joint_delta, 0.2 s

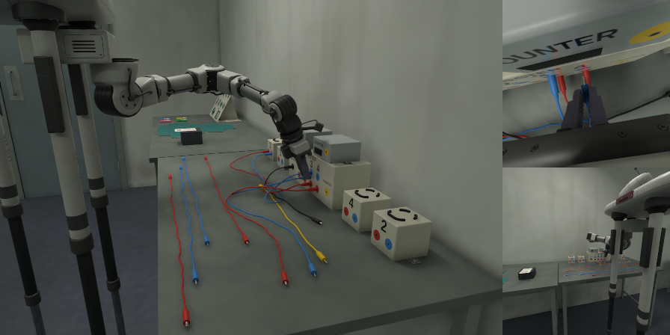R joints -38 98 101 109 -74 -71 -75, 777 -125 905, 35 0 -94, -1 -100 0, 11. Torso joints 670. Base. Camera 349 -1072 1239, 25 93 -29, 97 -26 -1

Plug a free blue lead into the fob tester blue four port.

R507496499485504503506490
